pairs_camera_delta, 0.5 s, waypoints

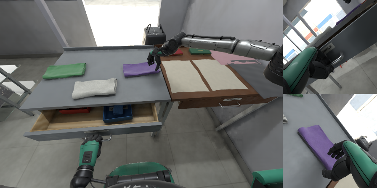R 75 -174 627, -5 60 80, -55 -68 48, 46, tips 15 16 124, 21 77 125, 4 78 125, -12 78 122, -27 80 109. L -210 245 517, -6 7 100, 5 100 -7, 0, tips 15 -46 122, 17 -55 124, 5 -52 124, -12 -58 121, -28 -60 110. Base. Head -5 42. Camera 1266, 1 -63 -77

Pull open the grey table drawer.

R: position x=+0 y=+0 z=-1 rotation rx=+0.5 ry=-0.1 rz=+0.0 grip=+1 thumb thumb_x=+0 thumb_y=+0 thumb_z=+0 index index_x=+0 index_y=+0 index_z=+0 middle middle_x=+0 middle_y=+0 middle_z=+0 ring ring_x=+0 ring_y=+0 ring_z=-1 little little_x=+0 little_y=+1 little_z=+0 | L: position x=+4 y=+30 z=-28 rotation rx=+0.0 ry=+0.1 rz=-0.7 thumb thumb_x=+5 thumb_y=-32 thumb_z=-21 index index_x=+3 index_y=+19 index_z=-9 middle middle_x=+0 middle_y=+8 middle_z=-5 ring ring_x=+0 ring_y=+4 ring_z=-1 little little_x=+0 little_y=+3 little_z=-1 | base forward=+0 left=+0 turn_left=+0.0 | head pan=-0.1 tilt=+0.1
